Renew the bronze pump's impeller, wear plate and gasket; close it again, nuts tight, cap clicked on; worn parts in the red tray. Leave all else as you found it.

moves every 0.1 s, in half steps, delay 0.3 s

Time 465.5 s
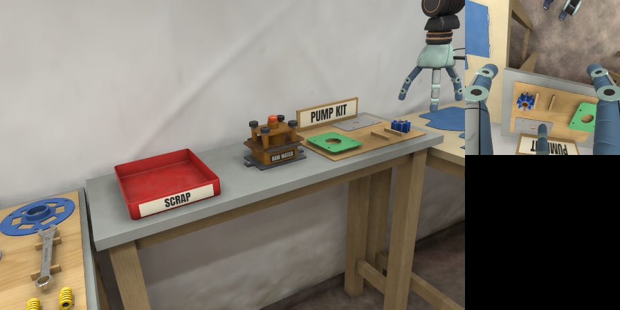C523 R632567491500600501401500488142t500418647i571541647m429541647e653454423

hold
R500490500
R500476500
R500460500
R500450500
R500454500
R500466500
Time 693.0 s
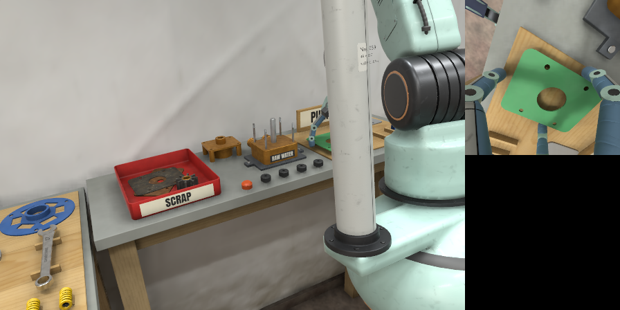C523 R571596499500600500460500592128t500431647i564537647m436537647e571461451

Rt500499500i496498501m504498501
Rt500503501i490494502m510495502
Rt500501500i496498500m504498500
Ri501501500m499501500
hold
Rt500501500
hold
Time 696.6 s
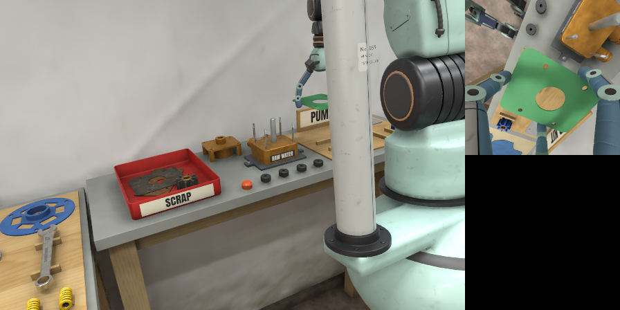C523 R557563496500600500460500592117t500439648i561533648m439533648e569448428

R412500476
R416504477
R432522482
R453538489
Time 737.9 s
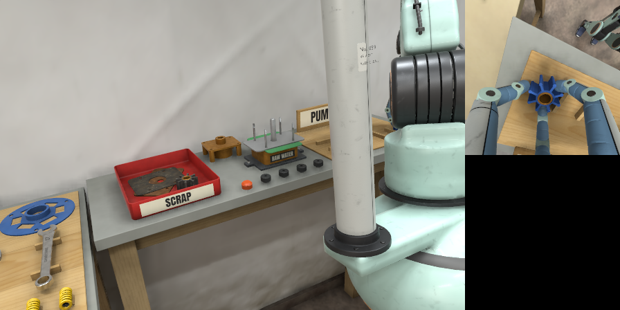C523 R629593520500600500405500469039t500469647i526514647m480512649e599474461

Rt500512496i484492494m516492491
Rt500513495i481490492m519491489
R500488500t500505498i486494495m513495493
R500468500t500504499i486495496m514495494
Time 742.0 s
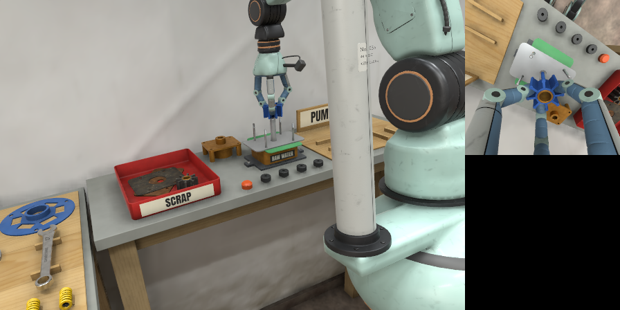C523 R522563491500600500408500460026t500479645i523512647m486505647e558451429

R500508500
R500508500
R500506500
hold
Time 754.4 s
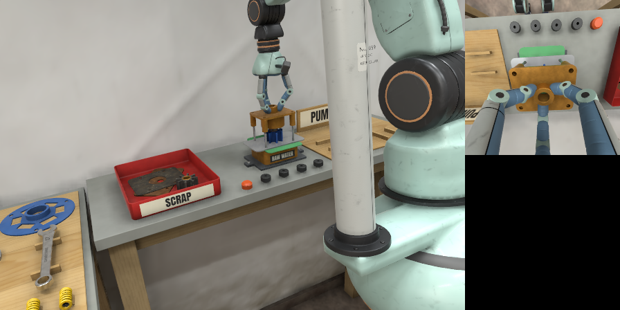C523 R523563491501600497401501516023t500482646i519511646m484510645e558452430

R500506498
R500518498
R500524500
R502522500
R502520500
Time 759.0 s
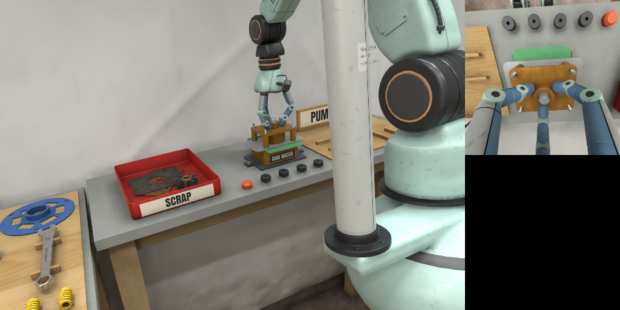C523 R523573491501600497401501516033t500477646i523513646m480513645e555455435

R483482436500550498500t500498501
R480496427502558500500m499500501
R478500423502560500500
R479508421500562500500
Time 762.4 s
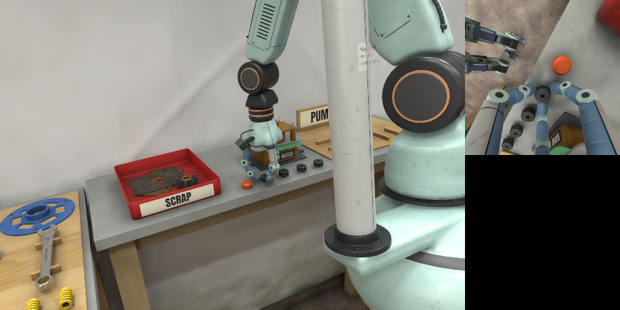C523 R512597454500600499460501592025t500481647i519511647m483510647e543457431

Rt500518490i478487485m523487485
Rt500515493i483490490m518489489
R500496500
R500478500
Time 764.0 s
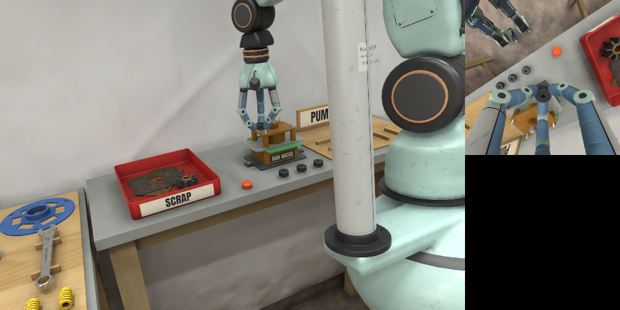C523 R512563462500600500416500554019t500483647i516509647m485509647e561446416

R495500542500404502500
R497500542502406500500
R497502544502404500500
R495500544500404502500
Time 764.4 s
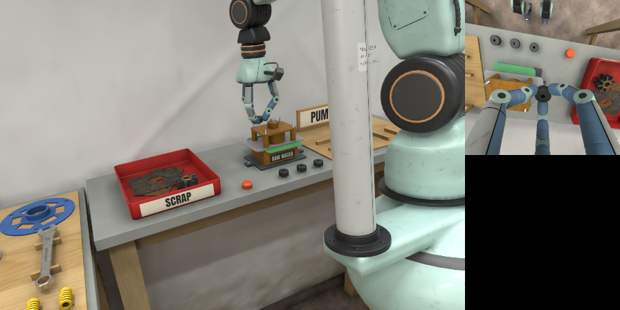C523 R511562471500600499401500485019t500483647i516509647m485509647e558448420

R495500544500404502500
R495500542500404500500
R498500540500404500500i476487485m523485484
R498500540502410502500
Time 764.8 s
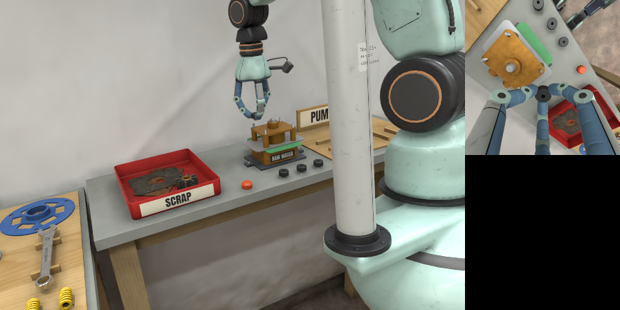C523 R510562480500600500435500424019t500483647i516509647m485509647e556450426

R496502538502418502500
R497510528500436500500
R498520520500454500500
R499528510500476500500
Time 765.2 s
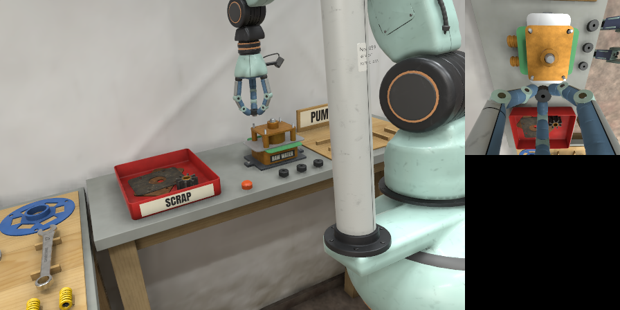C523 R509562490500600500499500400019t500483647i516509646m485509646e553453431

R500528502502492500500
R500518500
R500506500
hold
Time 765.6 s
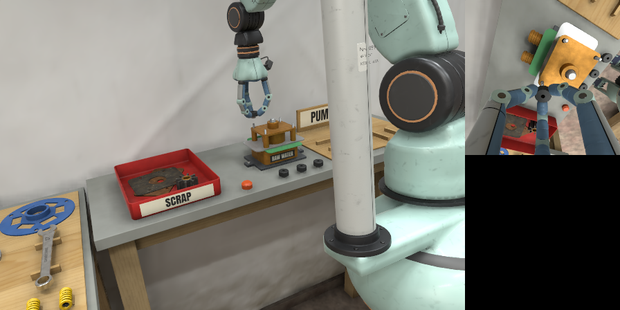C523 R509566494500600500535499406019t500483647i516509646m485509646e551456435

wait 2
R498500498
R498502498
R498506500
R500510500
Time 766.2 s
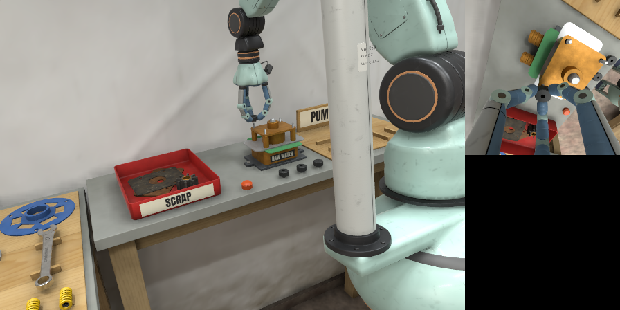C523 R509568494500600501535500406019t500483647i516509646m485509646e550456436

R500510500
R500510500
R500510500
R500510500
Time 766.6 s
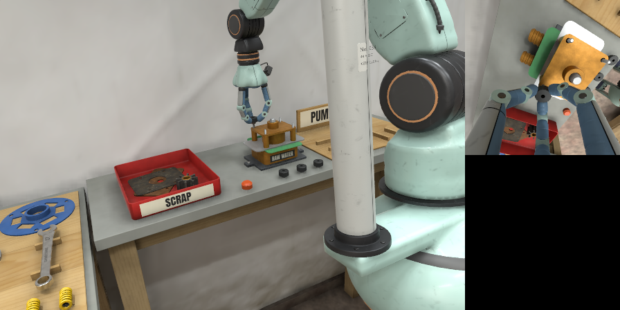C523 R509570494500600501535501406019t500483647i516509646m485509646e550457436

R500506500
hold
hold
R500502500498516500500
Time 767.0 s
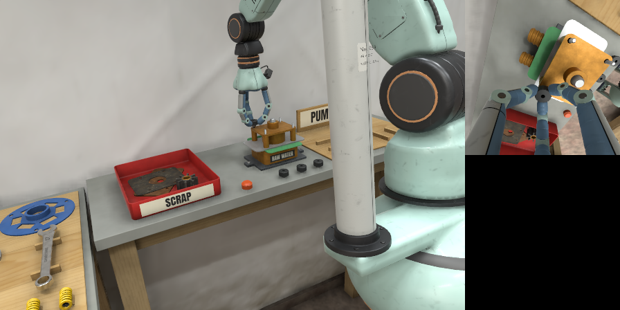C523 R509572494500600501535500406019t500483646i516509647m485509646e549458437

R502502500498534500500
R502504500500556500500
R502502500500576500500
R502502500500598500500
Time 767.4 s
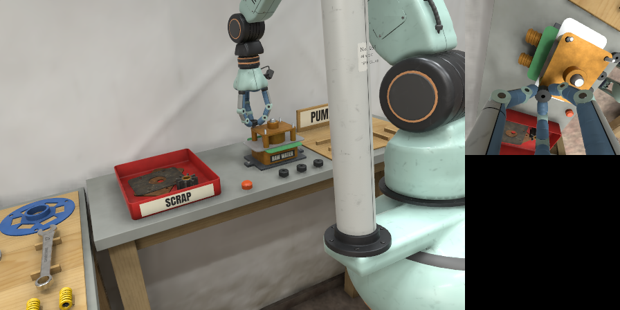C523 R509572494500600500527500404019t500484646i516509647m485509646e549458437

R500504500500612500500
R500502500500618498500
R500502500498618498500
R500502500500620500500
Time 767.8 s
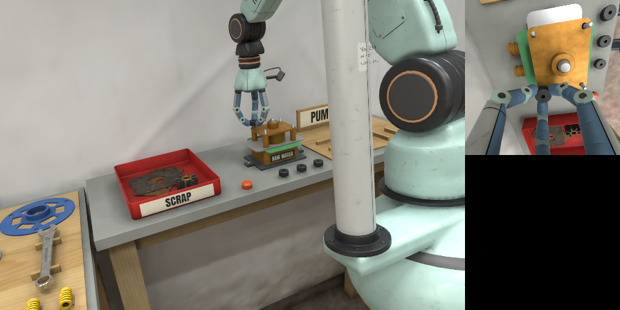C523 R509572494499600500466500406019t500484646i516509646m485509646e550457437

R500502500500620500500
R500502500500620500500
R500502500500620498500
R498502500500620498500
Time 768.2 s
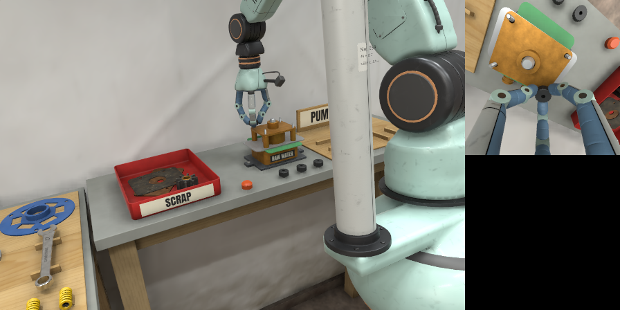C523 R509572494499600501405500467019t500483646i516509647m485509646e550457437

R498502502500618500500
R498502502500618500500
R498502502500618500500
R498502502500620500500
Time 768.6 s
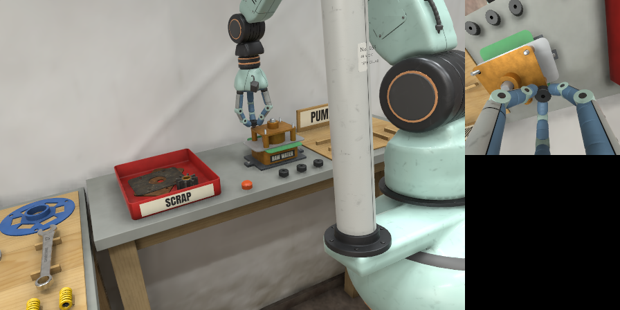C523 R509572494500600501416500554019t500483646i516509646m485509646e549457437

R500502502500620498500
R500502502502620498500
R500502502502620498500
R500502502500620500500
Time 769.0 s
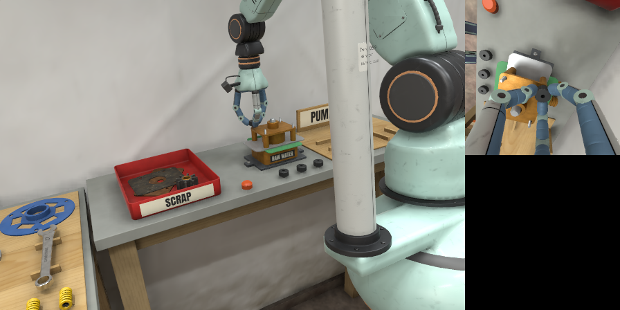C523 R509572494500600500489500599019t500483647i516509646m485509646e549458437

R500502502500620500500
R500502502500618498500
R500502502500620498500t500520489i476488485m522485485
R500502502502620498500
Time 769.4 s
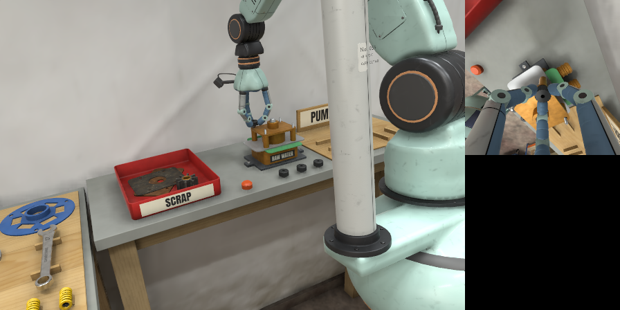C523 R509572494500600499571500570019t500483647i516509646m485509646e549458438

R502502502502620498500
R502502502500618498500
R502502502500610500500
R502502500500566500500
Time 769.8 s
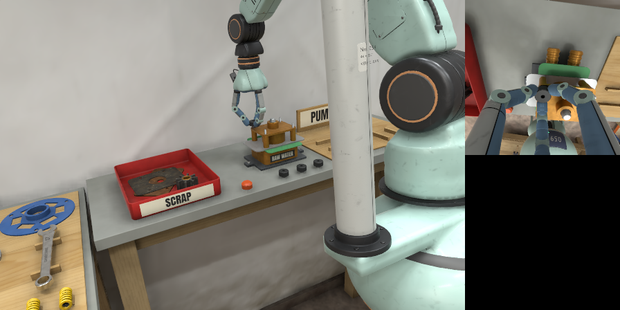C523 R509572494500600500599500489019t500483646i515509646m484508646e549458438

R502502500500524498500
hold
R502502500500500500500i478486486m524485485
hold
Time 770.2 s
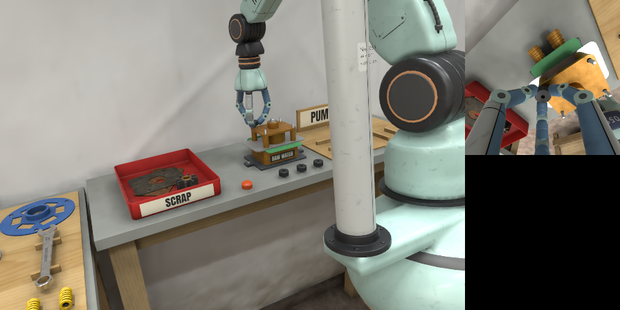C523 R509572494499600500573500432019t500484646i515510646m484508646e549458438

hold
R500500500500500500500
hold
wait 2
R502502500500494500500t500516492i481488488m521487487
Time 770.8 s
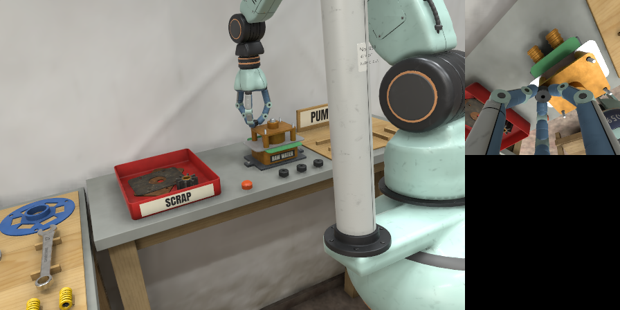C523 R509572494499600500572500431019t500484646i515510646m484508647e549458438

R502502500500486500500t500507497i492495496m509494496
R502502500500468498500t500499500i501500500m500501500
R500502500500444500500t500497500i503501500m498502500
R500502500500414500500t500496500i505502500m497503500
R500502500500390500500t500494500i506502500m496504500
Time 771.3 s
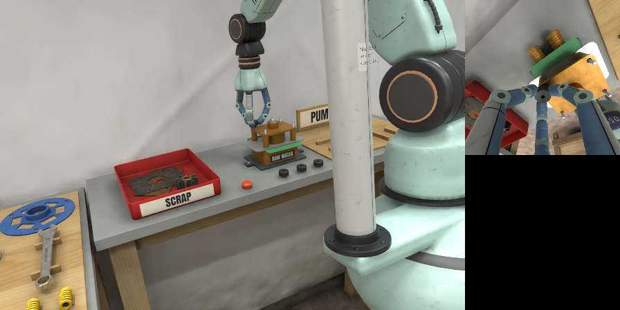C523 R509572494499600500576500435019t500483646i515510646m484508647e549458438

R500500500500382500500t500494499i504502500m496504499
R500500500498380502500t500497500i502501500m498502500
R500500500498380502500
R500500500500382502500
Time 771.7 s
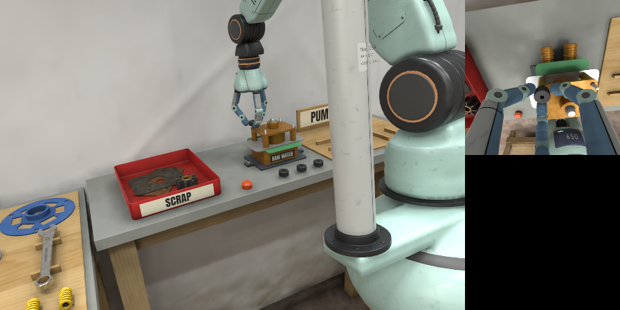C523 R509572494500600500599500489028t500478647i519512646m480510647e549458438

R500500500500380502500m501500500
R500500500500380500500
R500500500500380500500
R500500500500380502500
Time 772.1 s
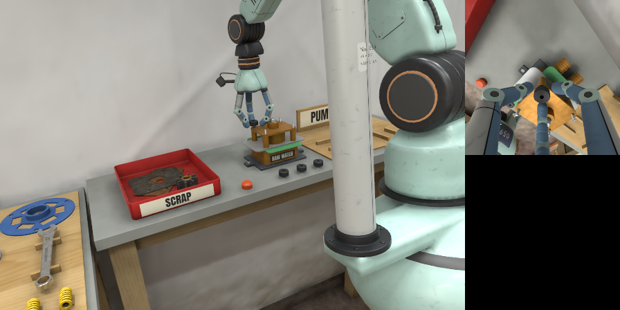C523 R509572494500600500571500570034t500475647i521513646m478512647e549458438

R500500500500380502500
R500500500500380500500
R500500500500380500500
R500500500498380500500
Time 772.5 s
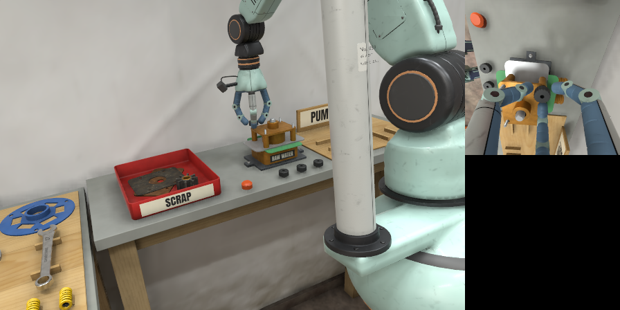C523 R509572494500600500489500599034t500475647i521513646m479513647e549458437

R500500500498382500500
R500500500500380502500
R500500500500382502500
R500500500500382500500
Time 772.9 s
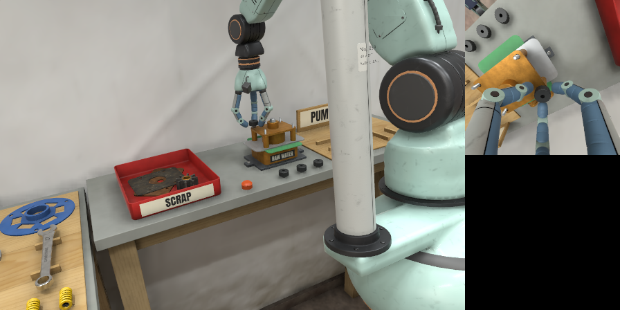C523 R509572494500600501416500554034t500475647i521513646m479513647e549458437

R500500500500380500500
R500500500500382502500
R500500500500382502500
R500500500500382500500
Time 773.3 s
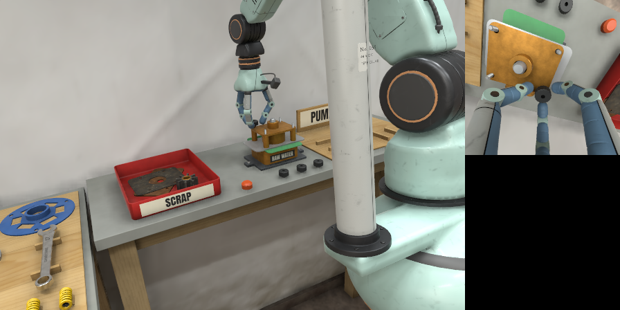C523 R509572494500600500406500467034t500475647i521513646m479513647e549458437

R500500500500380500500
R500500500500386502500
R500500500500410502500
R500500500500440500500
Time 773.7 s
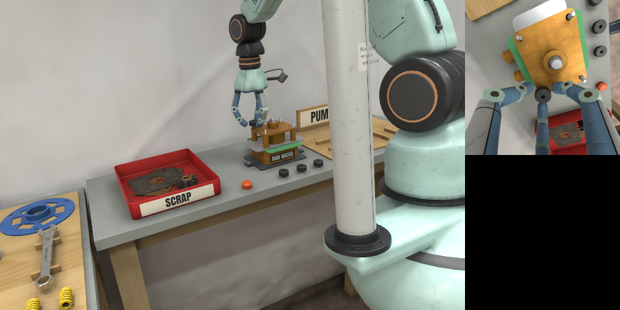C523 R509572494500600500466500406034t500475647i521513646m479513647e549458438

R500500500500470500500
hold
hold
hold
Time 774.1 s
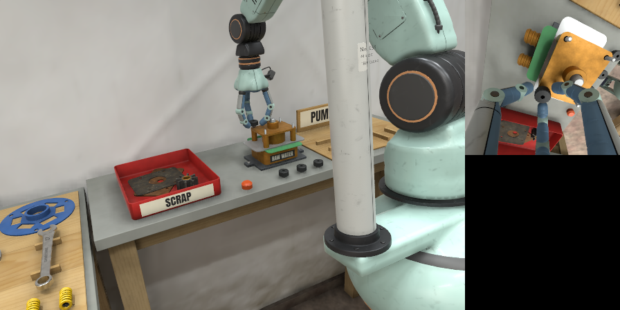C523 R509572494500600500532500405034t500475647i521513646m479513647e549458438

R500500500500502500500t500505500i496497500m505497500
R500500500500508500500
R500500500500522498500t500505500m505497500
R500500500500542498500t500505500i496498500m505497500
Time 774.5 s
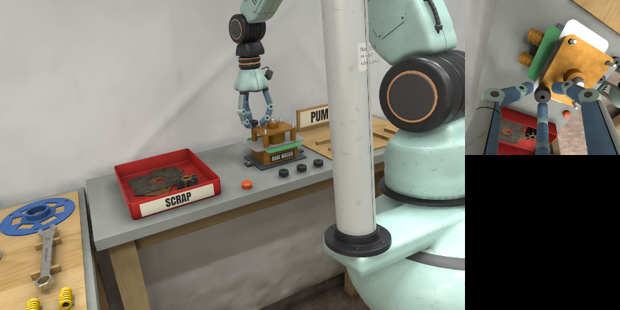C523 R509572494499600500536500407033t500475647i521513646m479513647e549458438

R500500500500576500500t500505500i496498500m501499499
R500500500500604500500t500501500i499500500m502498499
R500500500500618498500t500507496i491495495m510492494
R500502500500618498500t500514492i482490489m519487488
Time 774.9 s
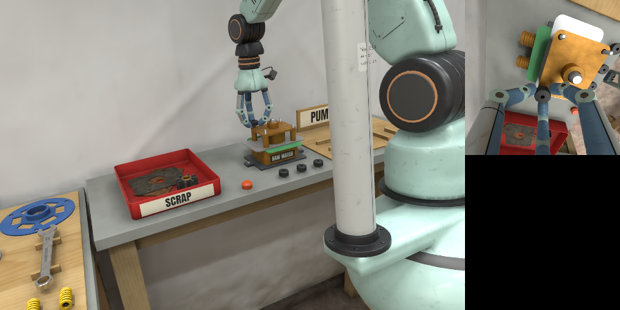C523 R509572494500600500512500401023t500481647i518510647m484511648e549458438

R500500500500618498500t500520489i476487484m525484483
R500498500500620500500t500519490i477488485m524485484
R500498500500620500500i477488486m523485485
R500498500500618498500
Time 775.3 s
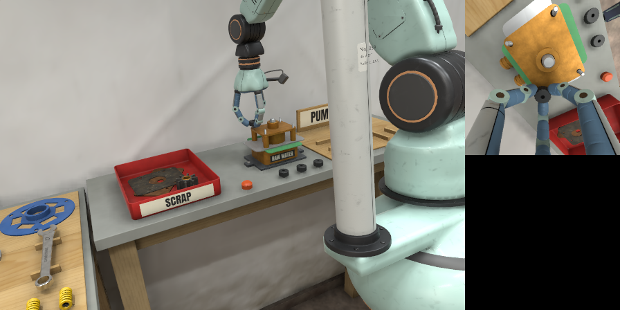C523 R509572494500600500432500427020t500482646i516509646m485510646e549458438

R500498500500620498500
R500498500500620498500
R500498502500622500500
R500498502500620500500
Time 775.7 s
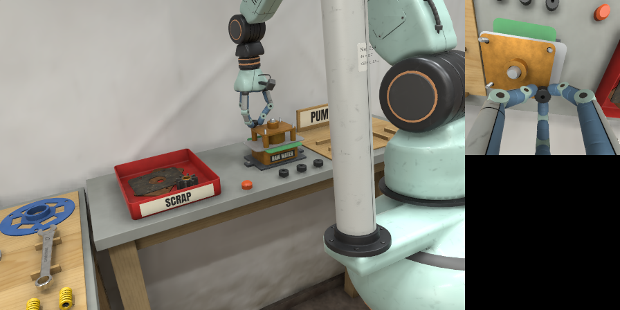C523 R509572494500600500400500507019t500483646i516509646m485510646e549458438

R500498500502620498500
R500498500500618498500
R500498502500620500500
R500498502500618500500
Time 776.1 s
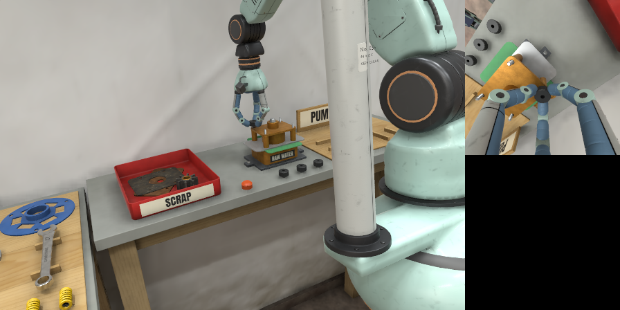C523 R509572494500600500444500583019t500482646i516508646m485509646e549458438

R500498502500618498500
R500498502500620498500
R500498500502620498500
R500498500502620498500
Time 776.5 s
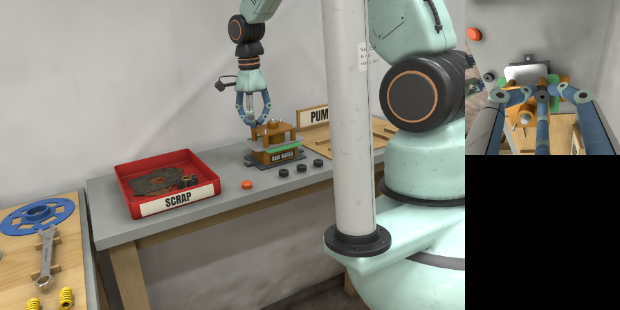C523 R509572494500600500529500596019t500482646i516508646m485509646e549458438

R500498500500620500500
R500498502500620500500
R500498500500620498500
R500498500500618498500
